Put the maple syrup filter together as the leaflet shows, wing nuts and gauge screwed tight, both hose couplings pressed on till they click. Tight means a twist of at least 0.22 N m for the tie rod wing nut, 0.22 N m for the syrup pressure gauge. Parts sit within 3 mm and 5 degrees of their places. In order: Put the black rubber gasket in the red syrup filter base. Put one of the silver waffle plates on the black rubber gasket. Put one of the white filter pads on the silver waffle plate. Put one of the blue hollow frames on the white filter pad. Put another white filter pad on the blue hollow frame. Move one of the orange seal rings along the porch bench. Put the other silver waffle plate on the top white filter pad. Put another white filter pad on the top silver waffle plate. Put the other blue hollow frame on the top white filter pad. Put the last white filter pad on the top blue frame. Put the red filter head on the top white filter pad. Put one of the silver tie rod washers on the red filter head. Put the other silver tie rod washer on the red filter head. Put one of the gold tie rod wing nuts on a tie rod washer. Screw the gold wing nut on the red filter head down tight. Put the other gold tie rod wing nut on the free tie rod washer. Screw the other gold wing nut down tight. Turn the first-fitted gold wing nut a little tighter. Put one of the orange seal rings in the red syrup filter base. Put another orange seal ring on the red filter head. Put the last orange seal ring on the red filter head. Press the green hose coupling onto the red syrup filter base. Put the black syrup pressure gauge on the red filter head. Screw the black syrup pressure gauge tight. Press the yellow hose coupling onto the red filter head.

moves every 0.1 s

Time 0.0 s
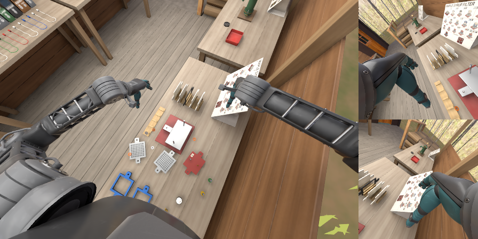C571 R564631325501600500544500590096t515488623i521606624m504606625r487607622e606558233 L457642329500600499455500411096t515512623i521394624m504394625r487393622e368610262

hold
B495500495
B484501484
B468501468
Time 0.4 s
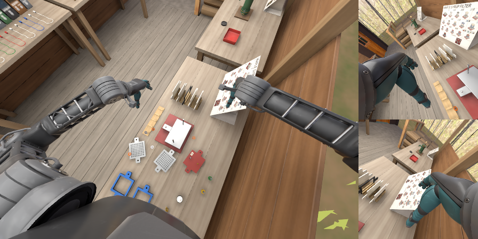C571 R561632325501600500544500590096t515488623i521606624m504606625r487607622e604559233 L454643328500600500456500410096t515512623i521394624m504394625r487393622e366611260

B454501454
B445500446
B443497443
B447495447
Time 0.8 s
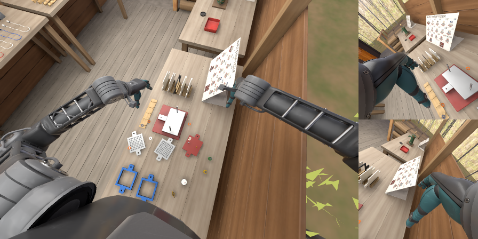C570 R560630324501600500545500589096t515488623i521606624m504606625r487607622e601556236 L454641329500600499454499411096t515512623i521394624m504394625r487393622e364609264

B456495455
B469495469
B486497485
hold
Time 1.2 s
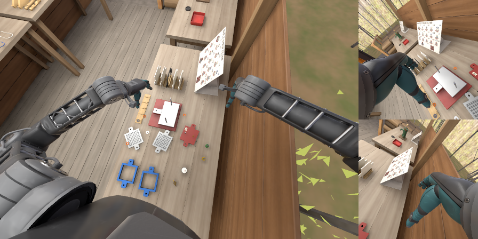C570 R563631327501600500544500590096t515488623i521606624m504606625r487607622e606557235 L457642330500600499456499410096t515512623i521394624m504394625r487393622e369609263

hold
hold
hold
hold
hold
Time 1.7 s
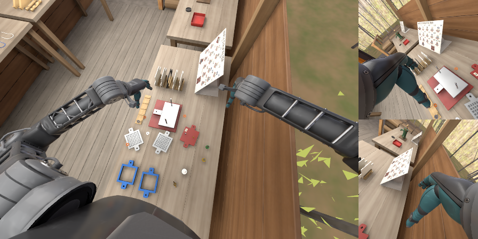C570 R563631327501600500544500590096t515488623i521606624m504606625r487607622e606557235 L456642330500600499456500410096t515512623i521394624m504394625r487393622e369610262

hold
B501500503
B502500510
B503501519
B505501527
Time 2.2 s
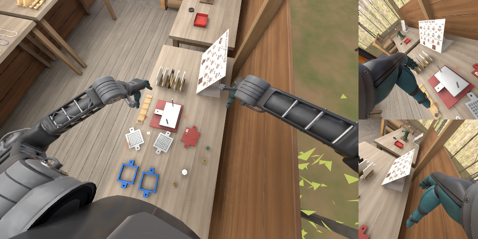C570 R565632328501600500545500589096t515488623i521606624m504606625r487607622e606559236 L458643333500600500455500411096t515512623i521394624m504394625r487393622e369611265

B507501535
B508502543
B510502551
B512501558
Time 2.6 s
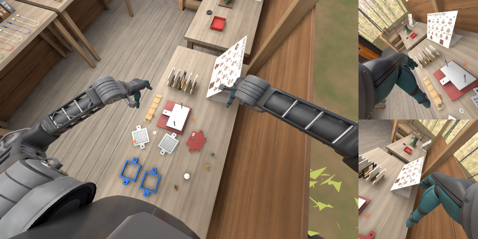C571 R561635327501600500542500591096t515488623i521606624m504606625r487607622e605561236 L454646328500600500458500409096t515512623i521394624m504394625r487393622e368613259

B513500564
B514500569
B516500573
B517499577
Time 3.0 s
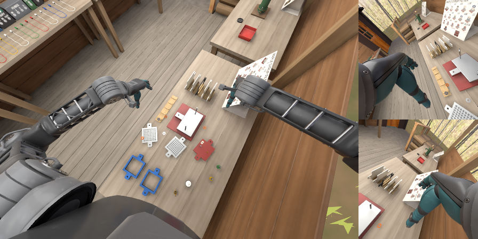C570 R559626330501600500542500591096t515488623i521606624m504606625r487607622e603553238 L452637330500600499458500409096t515512623i521394624m504394625r487393622e365605261

B518498581
B518497584
B518495585
B518494585
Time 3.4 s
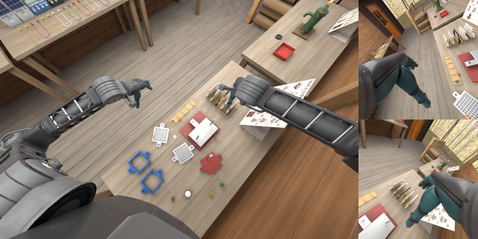C571 R563632328501600500541500591096t515488623i521606624m504606625r487607622e608558237 L456643329500600500458500409096t515512623i521394624m504394625r487393622e370611258

B518494585
B517492584
B516491582
B515491579
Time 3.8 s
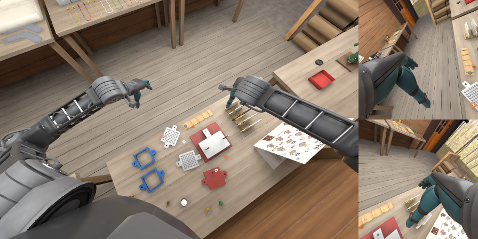C570 R564630326501600500544500590096t515488623i521606624m504606625r487607622e605557237 L457641330500600500455500411096t515512623i521394624m504394625r487393622e367609259

B513491575
B511491570
B510491565
B509491559
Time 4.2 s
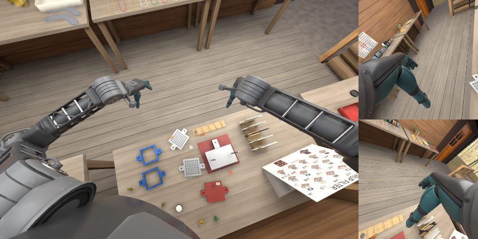C570 R558631330501600500542500591096t515488623i521606624m504606625r487607622e603558238 L451642330500600500458500409096t515512623i521394624m504394625r487393622e365610260

B507492553
B506493545
B505495538
B503496529
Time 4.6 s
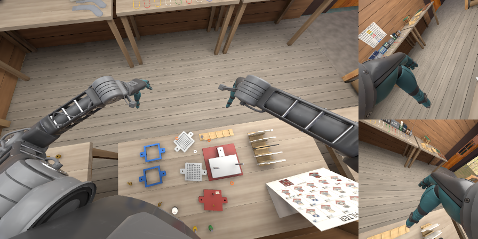C570 R563627329501600500543500590096t515488623i521606624m504606625r487607622e606554237 L456638331500600500457500410096t515512623i521394624m504394625r487393622e369606262

B502497521
B501498513
hold
hold
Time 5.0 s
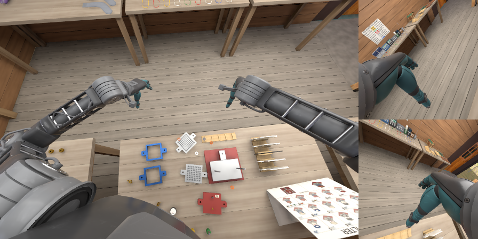C570 R565629322501600500544500590096t515488623i521606624m504606625r487607622e607556229 L458640325500600499455500410096t515512623i521394624m504394625r487393622e370608258

hold
hold
hold
hold
hold
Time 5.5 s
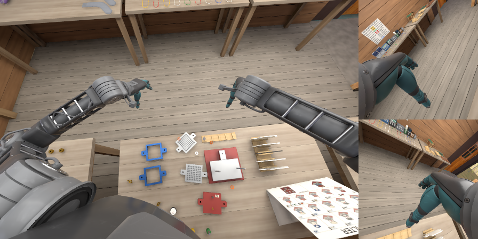C570 R565629322501600500544500590096t515488623i521606624m504606625r487607622e607556229 L458640325500600499455500411096t515512623i521394624m504394625r487393622e370608258

R498501499500501502500
R492504497499502506500
R485508495499503511500
R478510492498504517500
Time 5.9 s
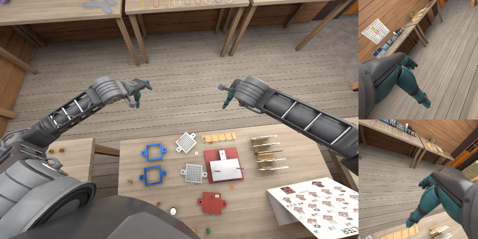C570 R561631321492600499546504589096t515488623i521606624m504606625r487607622e607558229 L458640325500600500455500411096t515512623i521394624m504394625r487393622e370608258

R472511489497506522500e504511496
R466510487496509527500e506513493
R460508486495512532500e506516493
R457504484493515537500e508521489
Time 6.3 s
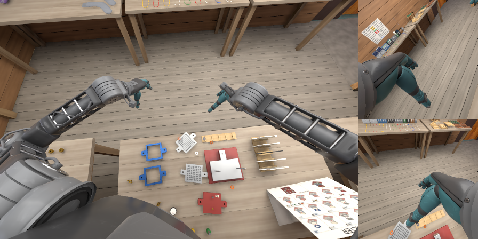C570 R543634315449586498551532580096t515488623i521606624m504606625r487607622e609563226 L458640325500600499455500411096t515512623i521394624m504394625r487393622e370608258

R456496485491518541500e507523489
R456490485488520545500e507525487
R460483487485523548500e508528483
R466476491482527550500e508529480
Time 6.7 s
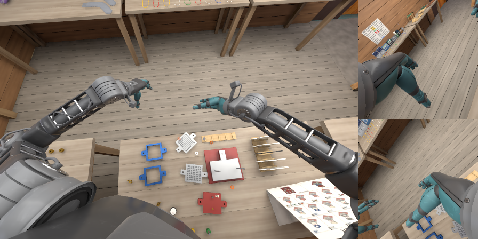C570 R524628309408537510537575555096t515488623i521606624m504606625r487607622e613574221 L458640325500600500455500411096t515512623i521394624m504394625r487393622e370608258

R475472495479529552500e507528479
R487469499475531554500e506528477
R501469503472532556500e506528473
R513473506469533557500e505528471
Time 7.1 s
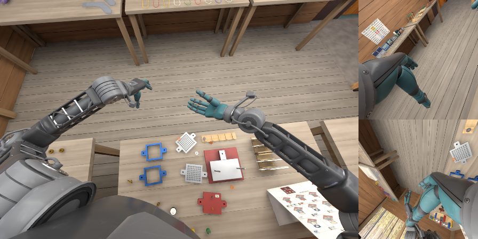C570 R520613311418475552480597515096t515488623i521606624m504606625r487607622e615585211 L458640325500600499455500411096t515512623i521394624m504394625r487393622e370608258

R526481509467533557500
R538490509465533556500
R546501506464533556500
R551513502464533556500
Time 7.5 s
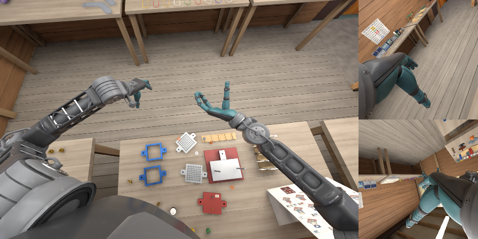C570 R536609316474467591422562500096t515488623i521606624m504606625r487607622e617594199 L458640325500600499455500411096t515512623i521394624m504394625r487393622e370608258

R552525496464533555500
R551534488465532553500
R548541481466532550500
R542546474467531547500
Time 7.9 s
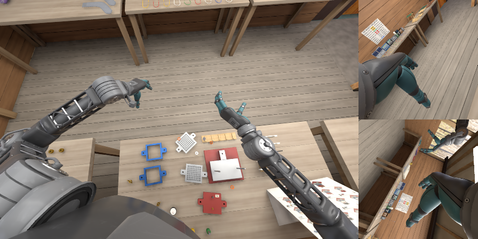C570 R560624311528520594405496529096t515488623i521606624m504606625r487607622e617600184 L458640325500600499455500411096t515512623i521394624m504394625r487393622e370608258

R535547469469531544500
R528547463471530540500
R521544460472529536500
R515540458474528532500e498500477
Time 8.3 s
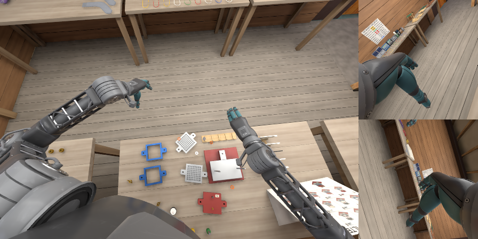C570 R573648292532579552446470579096t515488623i521606624m504606625r487607622e617601173 L458640325500600499455500411096t515512623i521394624m504394625r487393622e370608258

R510535458476526528500e497501478
R505531459478523524500
R503525462481520520500
R501519466483518516500
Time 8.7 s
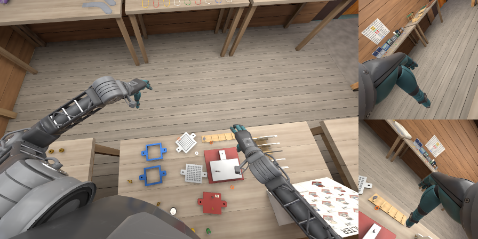C570 R574660276515597521480482596096t515488623i521606624m504606625r487607622e616600165 L458640325500600499455500411096t515512623i521394624m504394625r487393622e370608258

R499515471486515513500e499498489
R498511478489512510500e498500492
R499509483491508507500e499500494
R500505490495505504500
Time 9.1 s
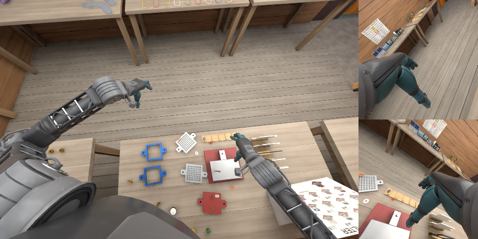C570 R573666265502600502500498600096t515488623i521606624m504606625r487607622e616599161 L458640325500600499455500411096t515512623i521394624m504394625r487393622e370608258

R500502495498502502500
hold
hold
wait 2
L503502500500502500500
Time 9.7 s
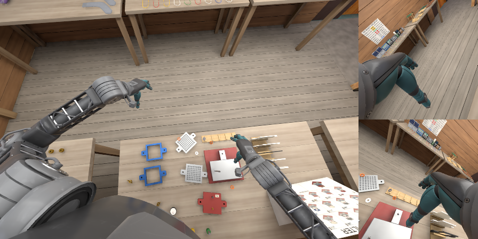C570 R573666263500600500502500600096t515488623i521606624m504606625r487607622e616599161 L458640325500600500455500411096t515512623i521394624m504394625r487393622e370608258

L508507500501506500500e497491507
L513514500501510500500e493482513
L515520498501514499500e492474517
L514526497501516499500e491469519
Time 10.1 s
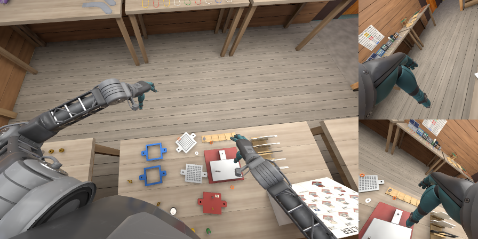C570 R573666264500600500502500600096t515488623i521606624m504606625r487607622e616599161 L463646325500600501444501417096t515512623i521394624m504394625r487393622e368602263

L507531495501516499500e492463520
L498533495500515500500e491460518
L488532495499513500500e493460515
L481528496499510500500e494460512
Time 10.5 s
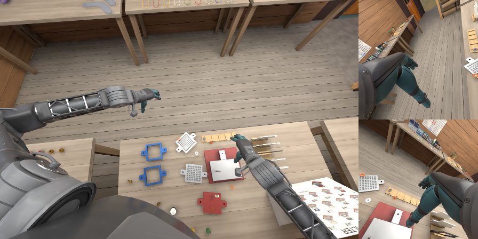C570 R573666264500600500502500600096t515488623i521606624m504606625r487607622e616599161 L463659323500600501427501431096t515512623i521394624m504394625r487393622e364586270

L478522497499507500500e496465509
L481515499499505500500e497475505
L488508500e499485503
L495503500e500495501
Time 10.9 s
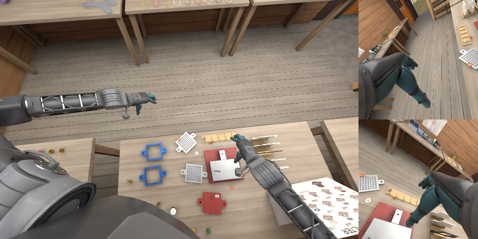C570 R573666264500600500502500600096t515488623i521606624m504606625r487607622e616599161 L455666322500600500422500437096t515512623i521394624m504394625r487393622e363575273

hold
hold
hold
R512504500t500505501i500495501m500494500r500494500
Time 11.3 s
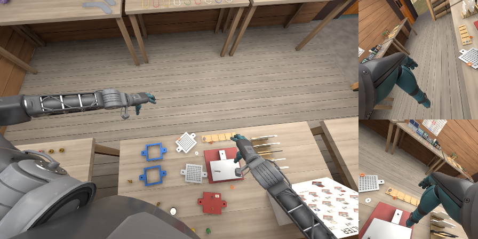C570 R573666264500600500502500600096t515488623i521606624m504606625r487607622e616599161 L455666322500600500422500437096t515512623i521394624m504394625r487393622e363575273

R526509500500499500500t500512501i500488501m500488500r500488500
R542514500499498500500i500486501m500488500r500488500
R551517500500498500500t500513500i500488500m500488500r500488500
R556518500500497500500t500512500i500489500m500488500r500488500
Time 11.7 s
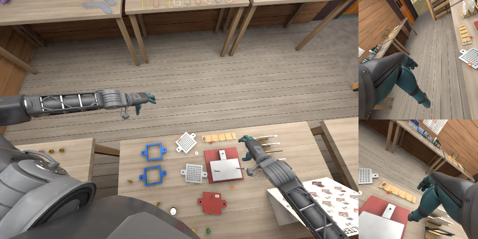C570 R589671264500600500500500600076t515501624i521591626m504593625r488593622e618593158 L455666322500600500422500437096t515512623i521394624m504394625r487393622e363575273

R558519499500497500500t500513500i500489500m500488500r500488500
R559519500500497500500t500513500i500489500m500488500r500488500
R558520500501497500500t500511500i500488500m500488500r500488500
R558519500501497499500t500510500i500488500m500488500r500488500
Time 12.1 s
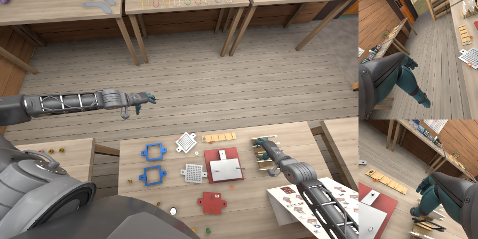C570 R613679263499600500495500600046t515516624i521577626m504578625r488578622e619590159 L455666322500600500422500437096t515512623i521394624m504394625r487393622e363575273

R558519500500498499500t500509500i500492500m500489500r500489500
R556518500500498500500t500508500i500494500m500495500r500495500
R552518500500497500500t500503500i500496500m500496500r500496500
R540514500t500503500
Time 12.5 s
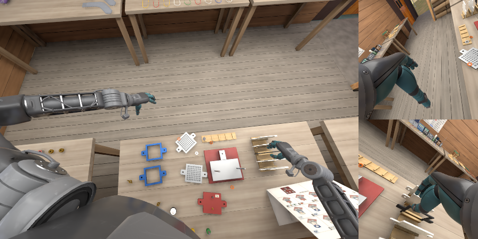C570 R637687263499600500491500600027t515526624i521567626m504568625r488568622e618595165 L455666322500600500422500437096t515512623i521394624m504394625r487393622e363575273

R526509500500498499500t500503499i500496499m500497499r500499500
R514505499t500502500i500500499m500499500
R506502500i500501500
hold
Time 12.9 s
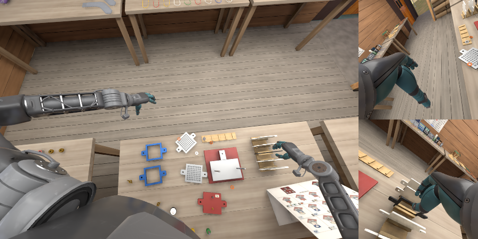C570 R645690263500600500490500599023t515528624i521566625m504566625r488567622e617598168 L455666322500600500422500437096t515512623i521394624m504394625r487393622e363575273

R500500500
hold
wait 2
R502507500
R503514501
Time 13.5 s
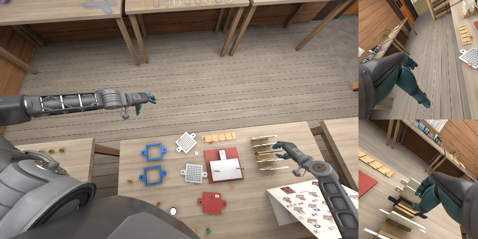C570 R645691263500600500490500599024t515528624i521567625m504566625r488567622e617599168 L455666322500600500422500437096t515512623i521394624m504394625r487393622e363575273

R502519501
R502518501
R501517500
R500514500t500505500i500495500m500495500r500495500
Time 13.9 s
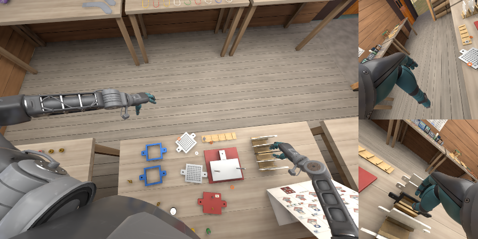C570 R646698263500600500490500599024t515528624i521567625m504566625r488567622e615604172 L455666322500600500422500437096t515512623i521394624m504394625r487393622e363575273

R500509499
R500504500t500505500i500495500m500495500r500495500
Rt500504500i500494500m500495500r500494500
Rt500504500i500495500m500495500r500495500
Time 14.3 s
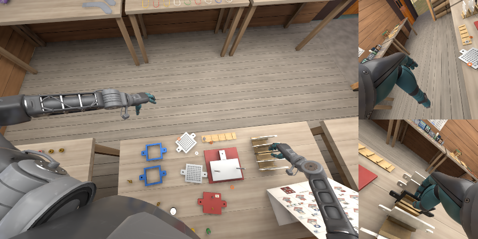C570 R646701263500600500490500599012t515533624i521561626m504560626r488561622e614606173 L455666322500600500422500437096t515512623i521394624m504394625r487393622e363575273

Rt500504500i500494500m500494500r500494500
Rt500505500i500494500m500494500r500494500
Rt500505500i500494500m500494500r500494500
Rt500505500i500495500
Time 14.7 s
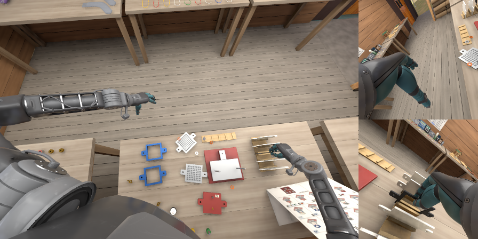C570 R646700263500600500490500599002t515537625i521554626m504554626r487554622e614606173 L455666322500600500422500437096t515512623i521394624m504394625r487393622e363575273

Rt500505498i500497499m500499499r500496499
Rt501511495i499495497m500498497r500498499
Rt501516493i499493496m500497497r500497499
R500499500
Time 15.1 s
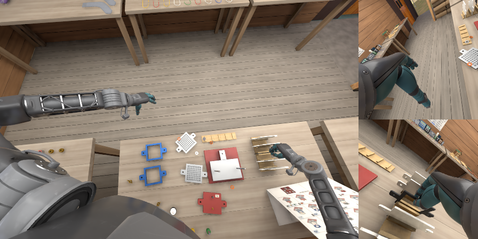C570 R646701263500600500489500599000t515538624i521552625m504553625r487553622e614606173 L455666322500600500422500437096t515512623i521394624m504394625r487393622e363575273

R500489500t501515495m500496498r501497499
R500477500t502514495r501496498e509482491
R501463500
R501455500
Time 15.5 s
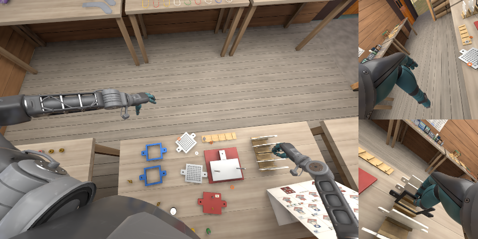C570 R646694263501600500489500599000t515538624i521552625m503553625r487552622e617600170 L455666322500600500422500437096t515512623i521394624m504394625r487393622e363575273

R500452500
R500454500t501514495i500491497m501497499r501500500
R500463500
R500475500
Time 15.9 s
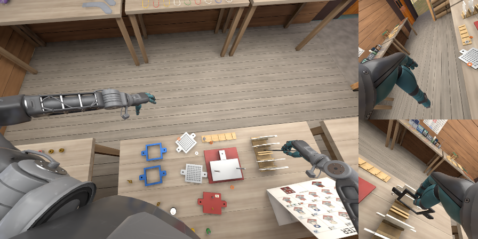C570 R646673263501600500490500599000t516539624i522553626m504552625r488551621e620589163 L455666322500600500422500437096t515512623i521394624m504394625r487393622e363575273

R499488500
R500495500
hold
hold
hold
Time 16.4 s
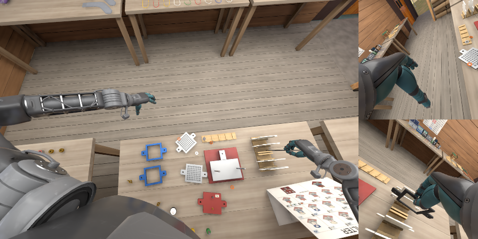C570 R646670263500600500490500599000t516539624i522553626m504553625r488551621e621588162 L455666322500600500422500437096t515512623i521394624m504394625r487393622e363575273

B501499507
B503496521
R500500501 B504493536
L500500500 B506490550
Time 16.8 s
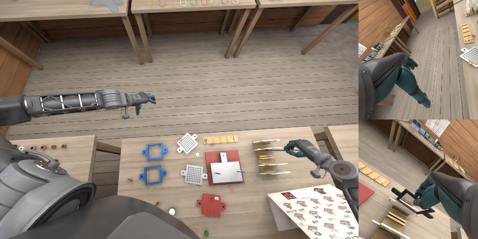C569 R645668270500600500489500599000t516539624i522553626m504553625r488551621e621586170 L454664328500600500423500437096t515512623i521394624m504394625r487393622e363573278

B507488560
B507485568
B507484573
B507484575
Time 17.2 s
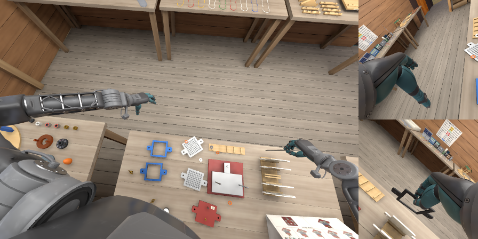C571 R639674272500600500487500599000t516539624i522553626m504553625r488551621e617591171 L446670325500600500424500435096t515512623i521394624m504394625r487393622e356578273

B505484573
B503485567
B503487559
B502489548
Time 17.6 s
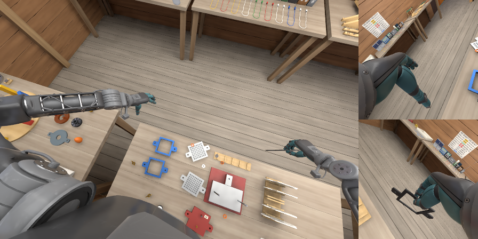C569 R644672274500600500487501599000t516539624i522553626m504553625r488551621e622590174 L452668329501600500424500435096t515512623i521394624m504394625r487393622e362577277

Rt500513495m500497499r499499499 B501492534
B500496519
hold
hold
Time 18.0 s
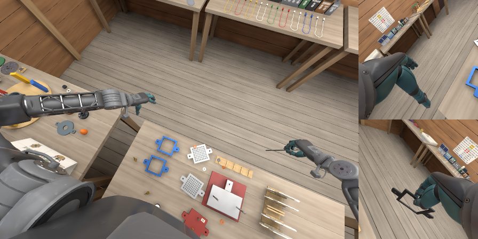C571 R643673267500600500489500599000t516539624i522553626m504553625r487551621e618591167 L451669325500600500423500437096t515512623i521394624m504394625r487393622e360578275

hold
hold
hold
R489502492493502501500 L509503491500502500500
